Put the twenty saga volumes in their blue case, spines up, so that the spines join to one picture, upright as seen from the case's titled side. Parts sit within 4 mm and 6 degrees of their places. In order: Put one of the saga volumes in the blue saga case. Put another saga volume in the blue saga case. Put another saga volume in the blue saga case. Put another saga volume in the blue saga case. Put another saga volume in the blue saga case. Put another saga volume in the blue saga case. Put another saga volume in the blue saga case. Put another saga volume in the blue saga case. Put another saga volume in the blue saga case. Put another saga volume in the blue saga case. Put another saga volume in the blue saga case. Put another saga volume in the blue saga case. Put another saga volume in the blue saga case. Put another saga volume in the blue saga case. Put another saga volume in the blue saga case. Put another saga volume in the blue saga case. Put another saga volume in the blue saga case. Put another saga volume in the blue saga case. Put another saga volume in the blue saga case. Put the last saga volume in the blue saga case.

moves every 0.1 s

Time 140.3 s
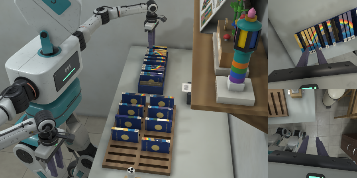C538 R418752449500600500465500406032e350697420 L518760697502600501459502409032e445698680

L493500434498529500500
L493501432498531500500e489504502
L492501431499531500500e495504500
L491500430498531500500e502502499
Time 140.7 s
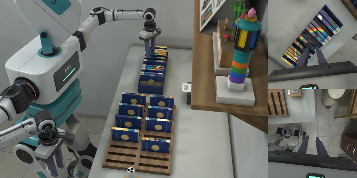C538 R419752449500600500465500406032e350697420 L515760668502600500423502436032e439700681

L491500430498531500500
L491501430498531501500
L490501430498531501500
L489501430497531501500
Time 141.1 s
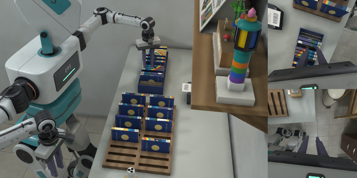C538 R419752449500600500465500406032e350697420 L511760638501600497402501478032e445699680

L488501431498531501500
L488500431498531501500
L488500432498531500500
L488500433498530500500e538491475
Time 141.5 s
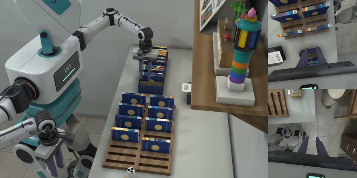C538 R418752449500600500465500406032e350697420 L506760608499600496403500524032e459696673

L487500434498530501500e542489468
L487500435498531501500e542491463
L486500435498531501500e540492459
L487500436498530501500e538494454
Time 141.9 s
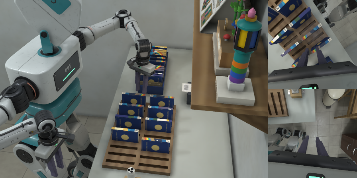C538 R418752449500600500465500406032e350697420 L500760580495600495424499566032e477692657

L487500438499530501500e535495449
L486500438499530501500e531497445
L487501439498530501500e525497444
L488503439498530501500
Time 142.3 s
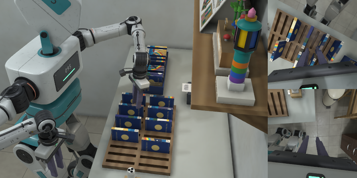C538 R418752449500600500465500406032e350697420 L494761553491600497461499592032e491690633

L489506441499530500500
L489509443499530500500
L491511449499526500500
L493511458499522501500e500504454
